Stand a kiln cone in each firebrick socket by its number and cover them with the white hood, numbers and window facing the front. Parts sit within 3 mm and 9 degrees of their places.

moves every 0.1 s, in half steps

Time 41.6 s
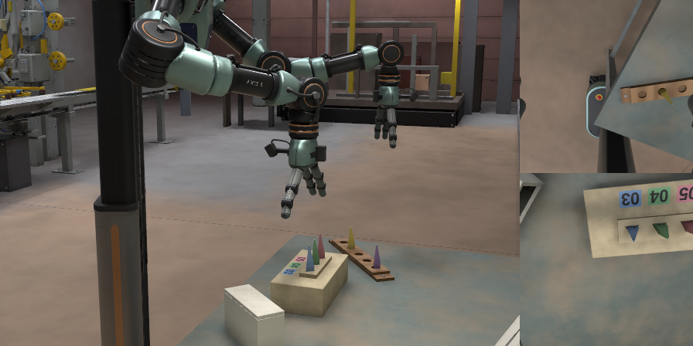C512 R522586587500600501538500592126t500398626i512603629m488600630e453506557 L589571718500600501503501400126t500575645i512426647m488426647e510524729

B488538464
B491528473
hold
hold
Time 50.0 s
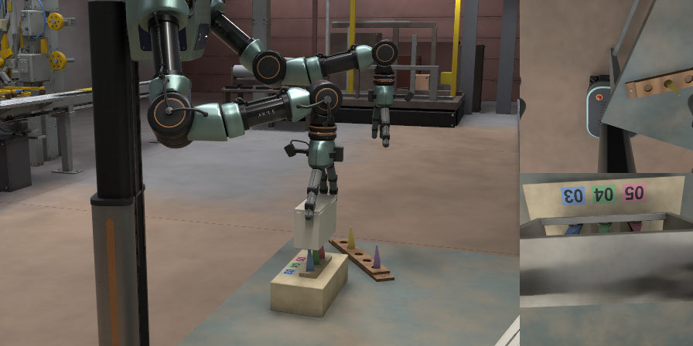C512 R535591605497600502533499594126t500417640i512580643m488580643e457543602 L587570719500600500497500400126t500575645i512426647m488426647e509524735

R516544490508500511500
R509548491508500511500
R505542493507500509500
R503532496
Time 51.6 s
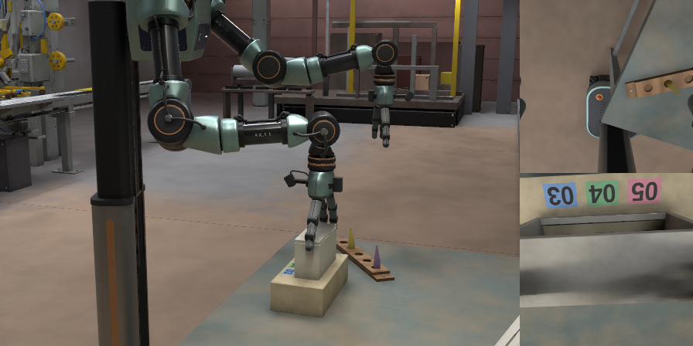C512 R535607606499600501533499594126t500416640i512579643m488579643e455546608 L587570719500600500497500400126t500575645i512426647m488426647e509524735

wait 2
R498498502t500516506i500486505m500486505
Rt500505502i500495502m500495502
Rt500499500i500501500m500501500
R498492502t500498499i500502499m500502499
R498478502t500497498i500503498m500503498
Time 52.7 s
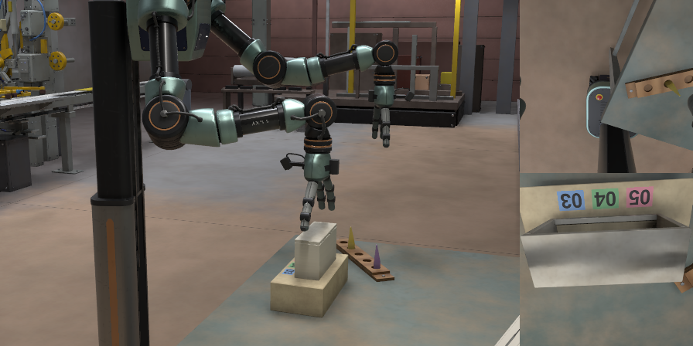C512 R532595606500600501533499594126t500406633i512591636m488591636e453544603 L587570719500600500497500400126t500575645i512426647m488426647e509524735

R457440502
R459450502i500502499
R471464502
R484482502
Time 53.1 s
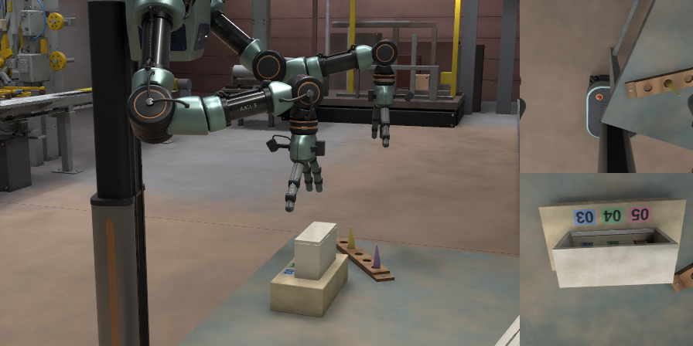C512 R525586606500600501533499594126t500405632i512593634m488593634e447539594 L586570719500600500497500400126t500575645i512426647m488426647e509524735

hold
hold
hold
hold
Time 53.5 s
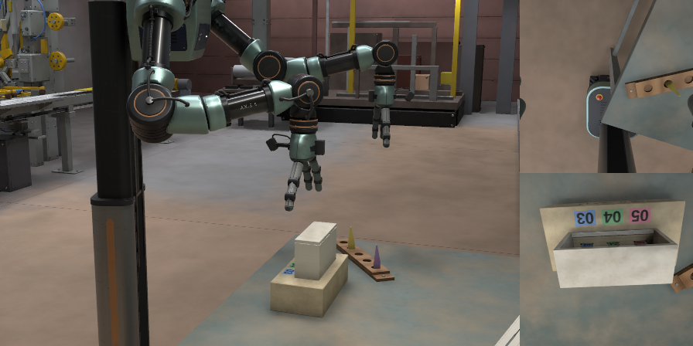C512 R525587606499600501533499594126t500405632i512593634m488593634e447538593 L587570719500600500497500400126t500575645i512426647m488426647e509524735

R498496502
hold
hold
hold
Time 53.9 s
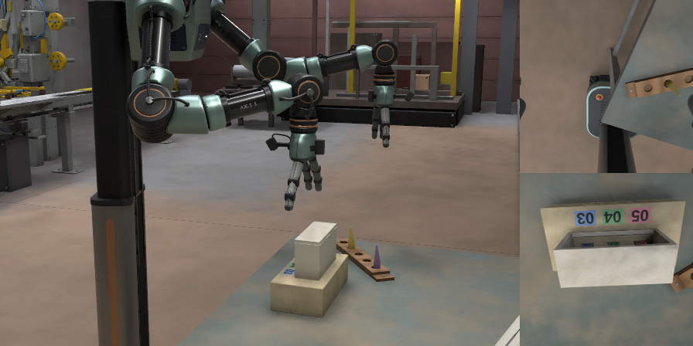C512 R525586606499600501533499594126t500405632i512593634m488593634e447538593 L587570719500600500497500400126t500575645i512426647m488426647e509524735

hold
hold
hold
hold
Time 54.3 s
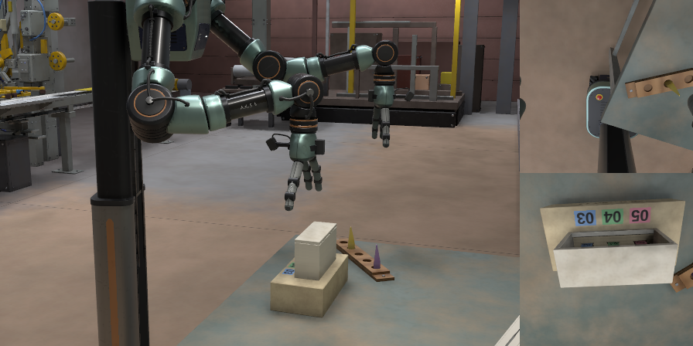C512 R525586606499600501533499594126t500405632i512593634m488593634e447538593 L587570719500600500497500400126t500575645i512426647m488426647e509524735

done
